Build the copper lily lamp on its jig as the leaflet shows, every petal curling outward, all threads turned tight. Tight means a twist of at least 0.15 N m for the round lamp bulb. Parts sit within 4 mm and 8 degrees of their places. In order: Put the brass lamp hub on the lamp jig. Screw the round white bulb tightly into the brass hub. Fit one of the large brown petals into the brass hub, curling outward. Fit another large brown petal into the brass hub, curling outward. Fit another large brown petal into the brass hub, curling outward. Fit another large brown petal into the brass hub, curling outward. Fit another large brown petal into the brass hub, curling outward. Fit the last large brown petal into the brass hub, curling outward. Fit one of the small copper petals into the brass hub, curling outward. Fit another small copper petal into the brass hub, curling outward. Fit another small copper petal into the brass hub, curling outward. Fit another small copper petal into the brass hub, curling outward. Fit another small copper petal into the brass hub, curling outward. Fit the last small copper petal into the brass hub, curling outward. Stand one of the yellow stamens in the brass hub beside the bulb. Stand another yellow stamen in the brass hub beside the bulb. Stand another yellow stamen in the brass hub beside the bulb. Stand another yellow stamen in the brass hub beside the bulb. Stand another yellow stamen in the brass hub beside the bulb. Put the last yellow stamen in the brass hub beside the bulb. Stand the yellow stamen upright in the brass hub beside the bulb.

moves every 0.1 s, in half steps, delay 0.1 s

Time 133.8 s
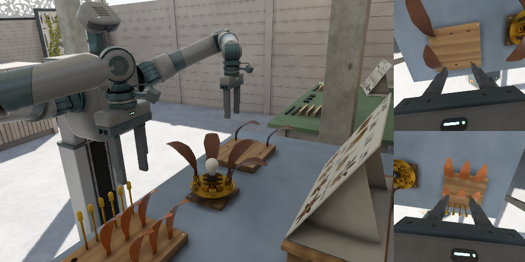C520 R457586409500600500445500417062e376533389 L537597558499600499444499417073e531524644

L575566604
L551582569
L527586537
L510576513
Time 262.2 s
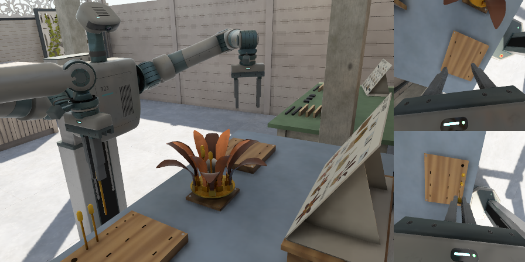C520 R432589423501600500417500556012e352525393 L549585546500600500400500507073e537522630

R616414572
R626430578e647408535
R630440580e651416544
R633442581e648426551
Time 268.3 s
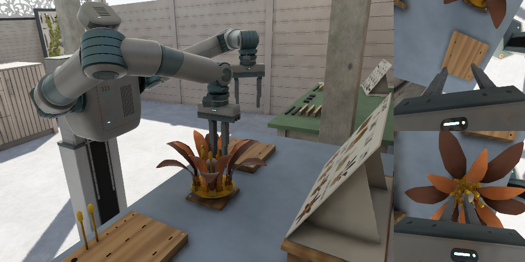C520 R514604471499600500417499556026e446514425 L550585546500600500400500507073e537522631

R497474499
R495444499
R483406491e473452502
R465386481e454440493
R431392460e423442469
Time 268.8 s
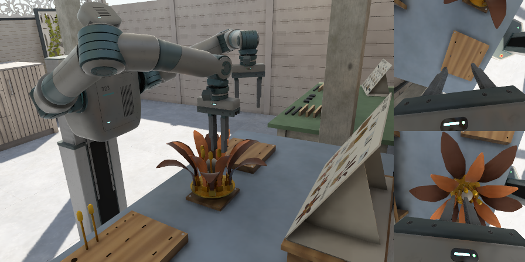C520 R514597470499600500417499556026e444510425 L550586546500600500400500507073e537522631

R401416441e400456446
R376452423500500500500e381476427
R365480416e371494419
R358504413e366510417
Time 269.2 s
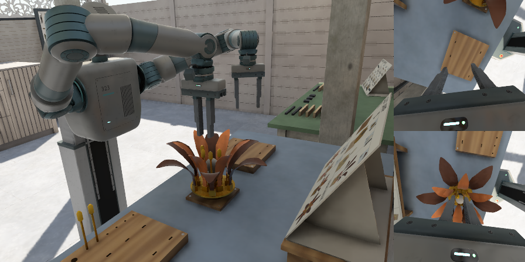C520 R501582462500600500417500556026e428501418 L550585546500600499400500507073e537522631

R356518412e362522422
R357526414e358532427
R357528414e355540434
R357528414e349548439
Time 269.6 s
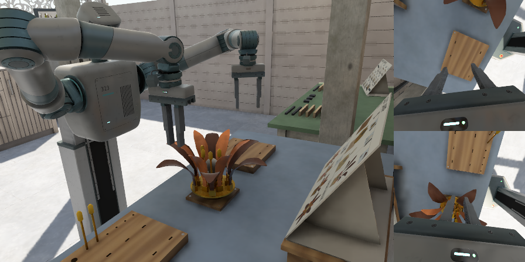C520 R478583448501600500417501556026e405503404 L550586546500600500400500507073e537522631

R357530414e345554449
R357530414498500501500e341564458
R359532414e340572468
R359536414e339582478
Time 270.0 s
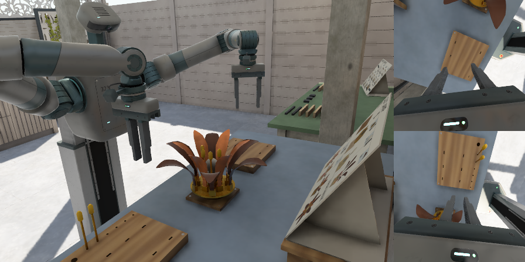C520 R455588434501600500417501556026e379511395 L550585546500600499400500507073e537522631

R363544417e343592487
R373560425e357598495
R391574435e378594503
R426586456
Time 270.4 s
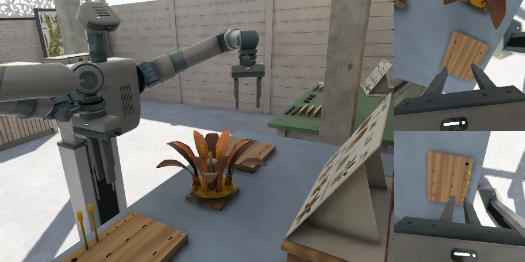C520 R434595420501600500417501556026e352526392 L549585546500600500400500507073e537522631

R460590477
R484578493
R496558500
R498534501
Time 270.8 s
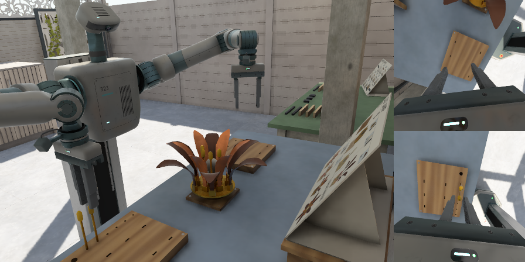C520 R425609414501600500417500556026e342537393 L549585546500600500400500507073e537522630

hold
hold
hold
hold
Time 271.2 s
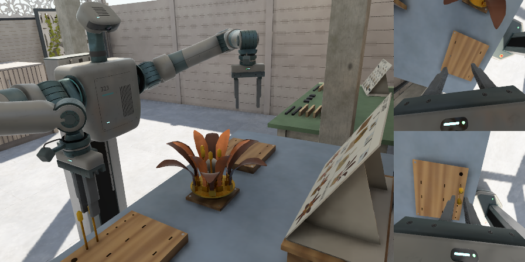C520 R424614414500600500417500556026e342538392 L550585546500600500400500507073e537522630

R499498503
R499498503500500500474
hold
hold
hold
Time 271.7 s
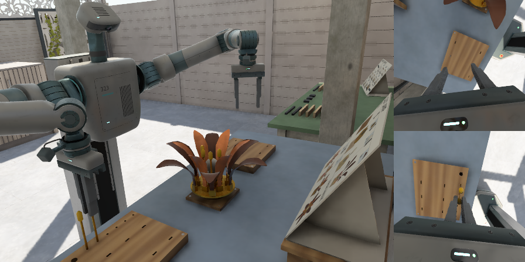C520 R425614414500600500417500556012e342538392 L550585546500600500400500507073e537522630

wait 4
R499498503
hold
hold
R499474503
R499446503
R499408503
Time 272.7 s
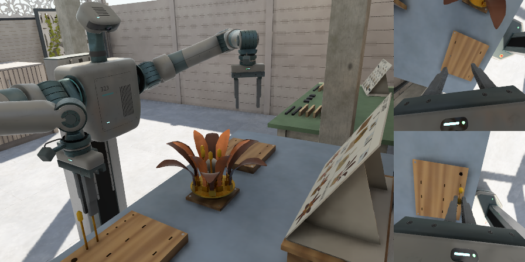C520 R425613414500600500417500556012e343538392 L550585546500600500400500507073e537522630

R500380504e502454508
R515362514500496500500
R533360527500492500500
R562376549500486500500
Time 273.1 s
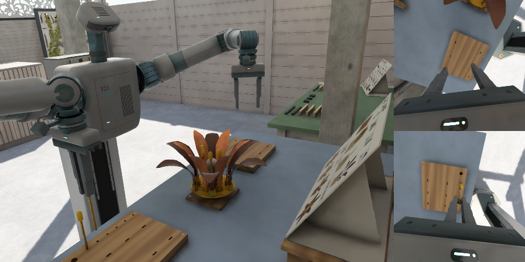C520 R425596415501600500417501556012e342532393 L549585546500600500400500507073e537522630

R587398567501478502500e612396507
R607422580501468502500e634394513
R618440587500462500500e645404520
R622452590499456498500e648420525
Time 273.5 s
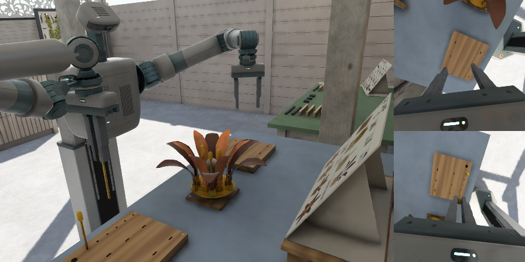C520 R438578424500600500411500546012e358516395 L550585546500600500400500507073e537522630

R623456592501454497500e650432531
R623458592501452497500e649442538
R623460592502452499500e648452544
R623462592502450499500e646460552
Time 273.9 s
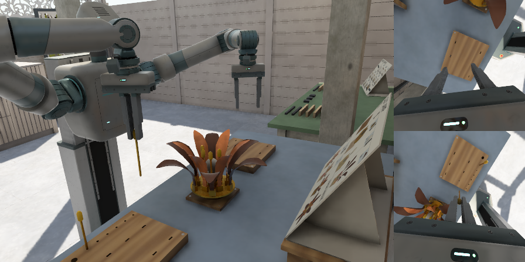C520 R458570438500600499403500523012e382503399 L550585546500600500400500507073e537522630

R623460592502450499500
R623460592501450497500
R623460592501452497500
R622462590501452497500e633486576
